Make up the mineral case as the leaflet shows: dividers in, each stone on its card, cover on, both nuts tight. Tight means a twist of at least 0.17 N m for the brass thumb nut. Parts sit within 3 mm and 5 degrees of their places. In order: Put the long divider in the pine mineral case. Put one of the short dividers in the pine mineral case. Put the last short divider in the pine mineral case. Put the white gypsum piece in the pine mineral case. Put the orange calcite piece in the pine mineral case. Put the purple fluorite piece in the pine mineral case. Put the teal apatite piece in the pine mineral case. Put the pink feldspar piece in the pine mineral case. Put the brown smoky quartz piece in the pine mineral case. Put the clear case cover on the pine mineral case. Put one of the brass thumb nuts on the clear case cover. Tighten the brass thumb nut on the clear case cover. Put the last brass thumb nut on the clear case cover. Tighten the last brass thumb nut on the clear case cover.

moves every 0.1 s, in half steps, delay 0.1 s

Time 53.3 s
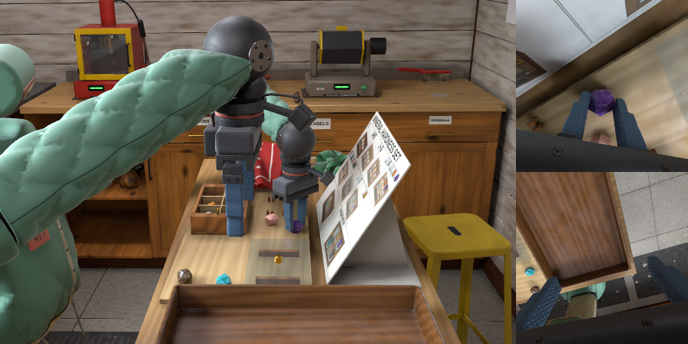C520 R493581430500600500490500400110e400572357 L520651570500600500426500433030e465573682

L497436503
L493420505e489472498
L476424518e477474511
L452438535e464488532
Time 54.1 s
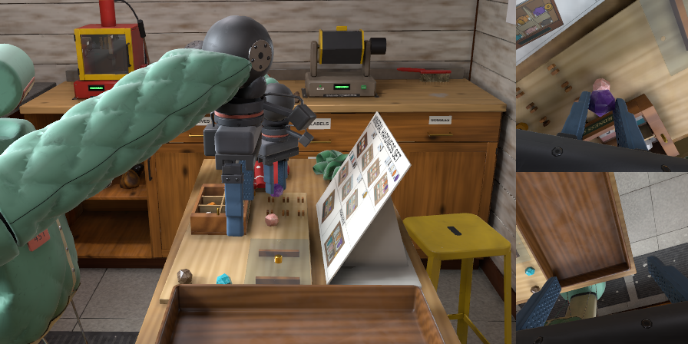C520 R493581430500600500490500400110e400572357 L504630583501600500426500433030e446570699

L406500569e429542568
L406498569e424542564
L409498569e421546561
L410500568e421556558
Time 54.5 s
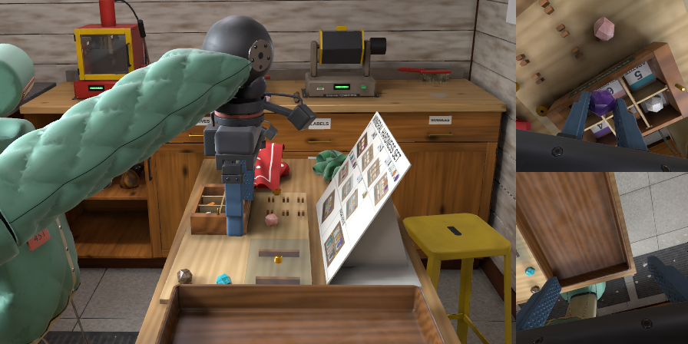C520 R493581430500600500490500400110e400572357 L484631598501600500426500433030e428580714

L421506558e429554549
L439512545
L462524528
L481530512
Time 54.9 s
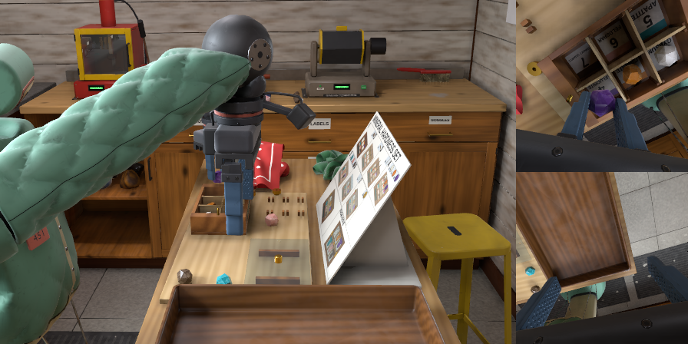C520 R493581430500600500490500400110e401572357 L469633609500600500426500433030e415591723

L495518503
L497504500
hold
hold
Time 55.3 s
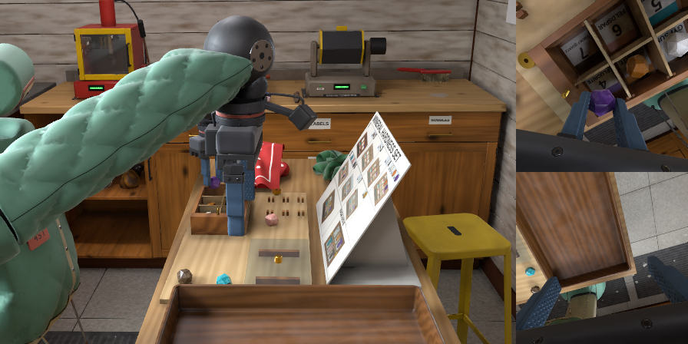C520 R493581430500600500490500400110e401572358 L468637610500600500426500433030e414592723

hold
hold
L497498497
L498496496
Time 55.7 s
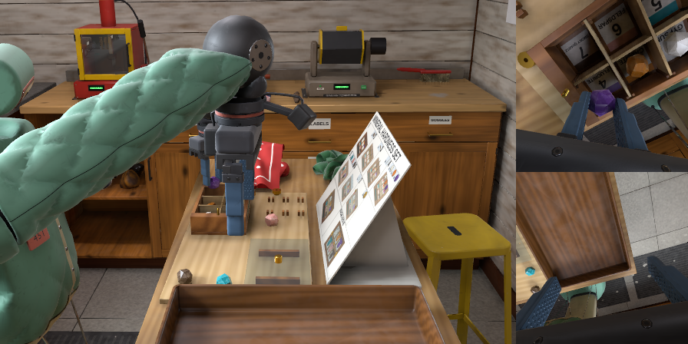C520 R493581430500600500490500400110e401572358 L468637610500600500426500433030e414592723

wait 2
L497498500
hold
L497502500
L499512501
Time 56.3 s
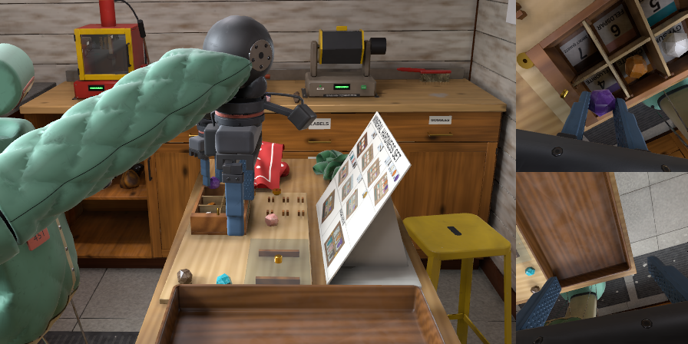C520 R493581430500600500490500400110e401572358 L468637610500600500426500433030e414592723

L499520501
L499524501
L497526500
L499528499
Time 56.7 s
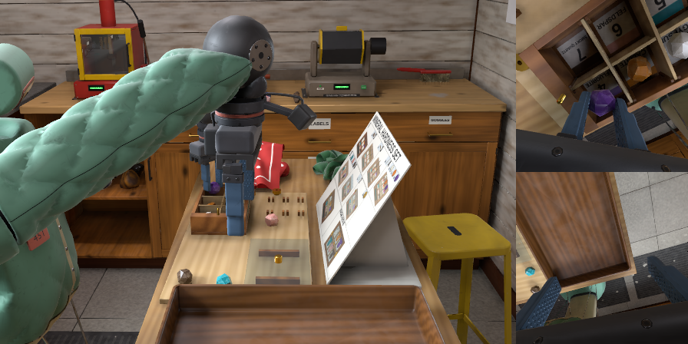C520 R493581430500600500490500400110e401572358 L468642610500600500426500433030e414594723

L500528500
L499526501e504502498
L497518500
hold
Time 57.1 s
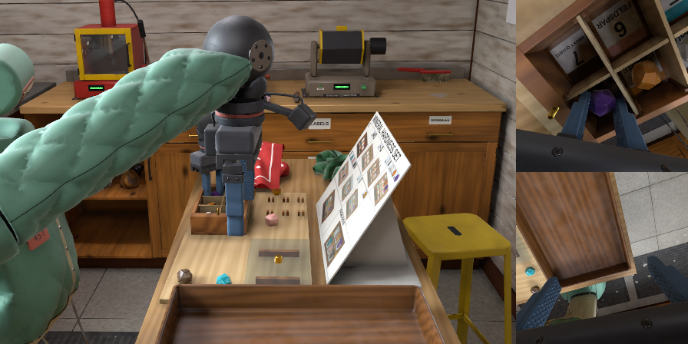C520 R493581430500600500490500400110e401572358 L468648610500600500426500433030e414596724

hold
hold
L497498500500500500510
L497498500500500500504
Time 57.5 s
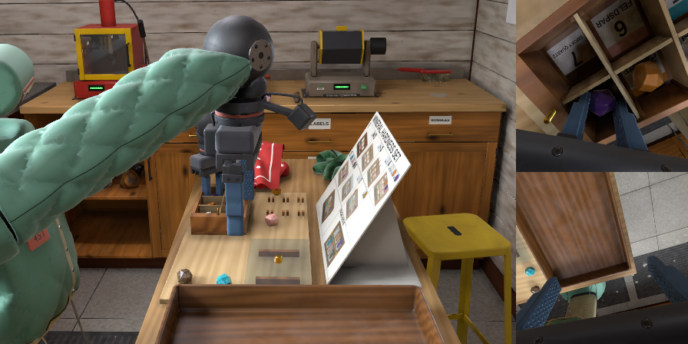C520 R493581430500600500490500400110e401572358 L468649610500600500426500433031e414596724

hold
L499496499499500499497
hold
L499498501500500500500
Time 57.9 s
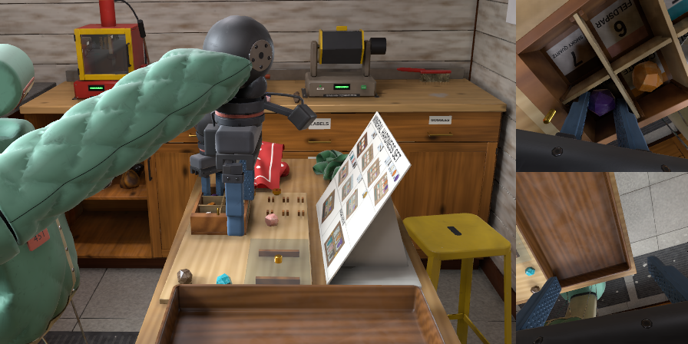C520 R493581430500600500490500400110e401572358 L468649610500600500426500433031e414596724

hold
hold
hold
L499480499500500500503
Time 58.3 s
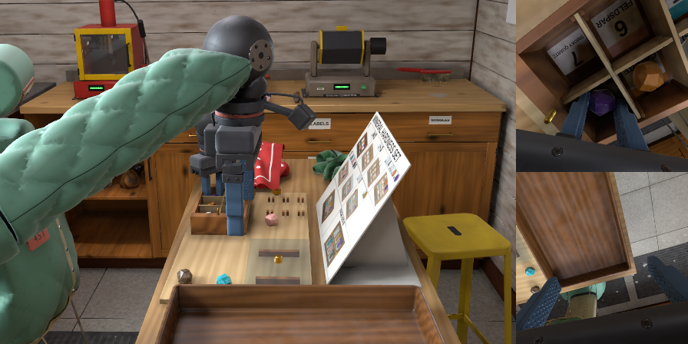C520 R493581430500600500490500400110e401572358 L468649610500600500426500433031e414596724

L499460499
L497438500
L498426496
L501434469e535446475
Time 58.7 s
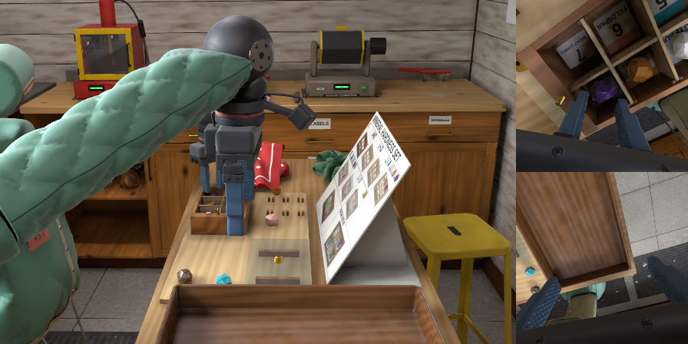C520 R493581430500600500490500400110e401572358 L468637609500600500426500433034e414593723

L506452439e561426458
L509474412e584420441
L511490397500500500513e596420425
L511496389
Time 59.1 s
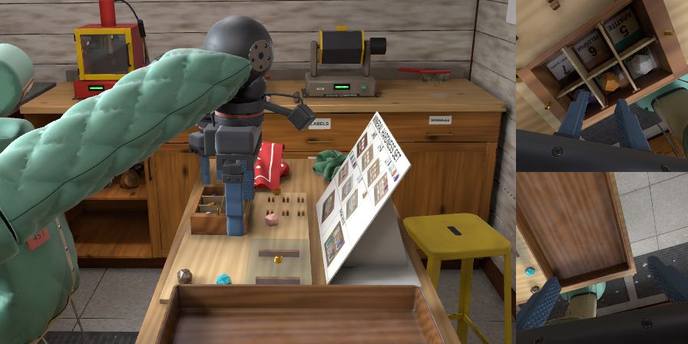C520 R493581430500600500490500400110e401572358 L470631592500600500426500433034e430576711

L509498388
L509498390e595438402
L511498389e589442397
L511498392e583452395
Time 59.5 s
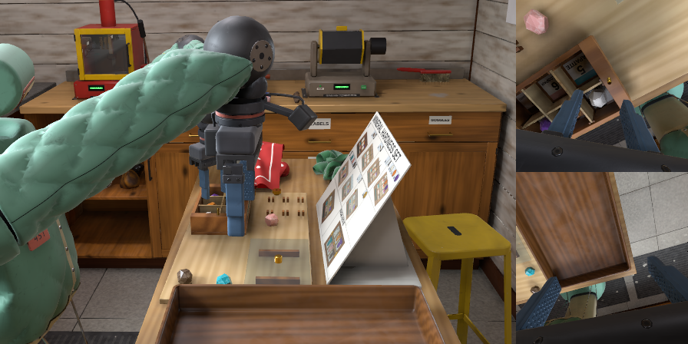C520 R493581430500600500490500400110e401572358 L473631568500600501426500433047e450561691

L512498390e581458390
L511498392e573466391
L511498392e567472388
L511498392e563478387
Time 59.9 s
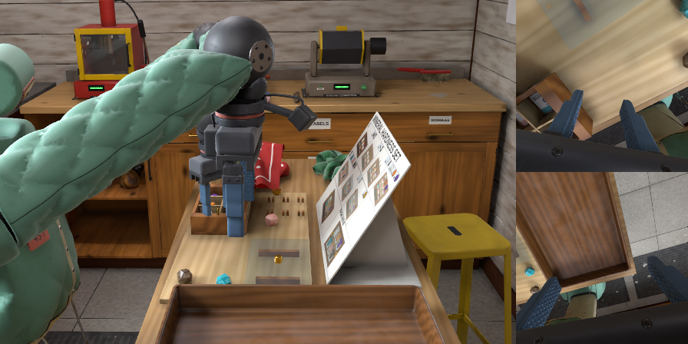C520 R493581430500600500490500400110e400572358 L475631543500600501426500433047e465551666

L511498392e559482386
L511498395e552488388
L511498397e546492391
L509502412e540498404
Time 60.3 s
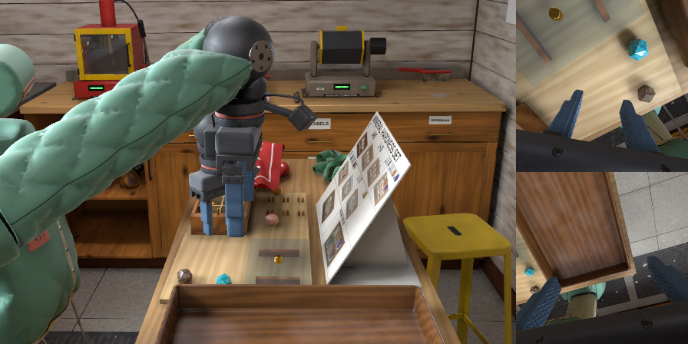C520 R493581430500600500490500400110e401571358 L478631520500600501426500433047e475547642

L509508427e533506417
L507524444e530516433
L503540460e529522446
L500542479
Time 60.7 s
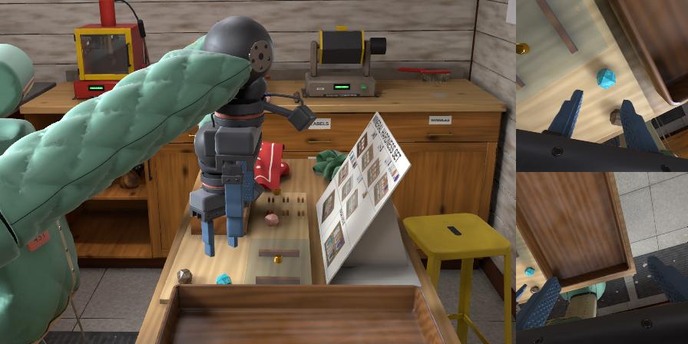C520 R493581430500600500490500400110e401571358 L480636506500600500426500433047e481548628

L500536492
L500518500
L499504501
hold
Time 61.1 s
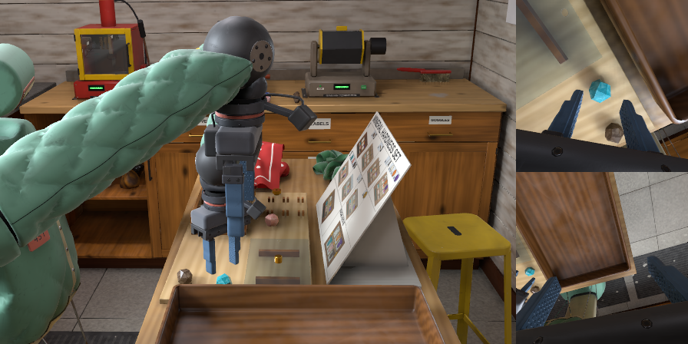C520 R493581430500600500490500400110e401571358 L480642505500600500426500433047e483550626

hold
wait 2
L499496504
hold
hold
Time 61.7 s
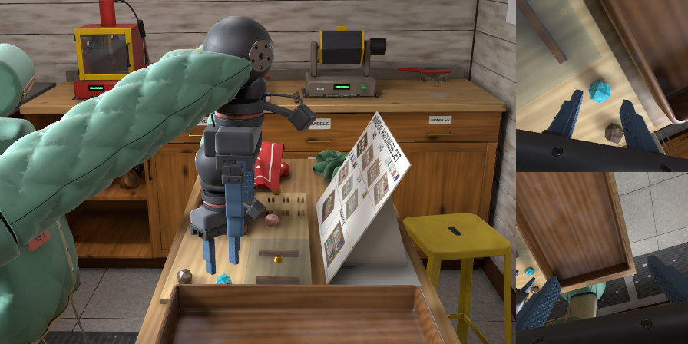C520 R493581430500600500490500400110e401571358 L480642505500600500426500433047e483550626

hold
L499508504
L499518504
L499528504
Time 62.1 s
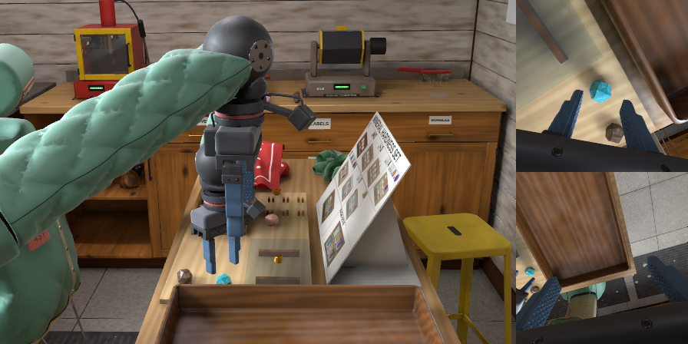C520 R493581430500600500490500400110e401571358 L480643505500600500426500433047e484551626

L499532504
L497528503e511516488
L496520502
L496508502
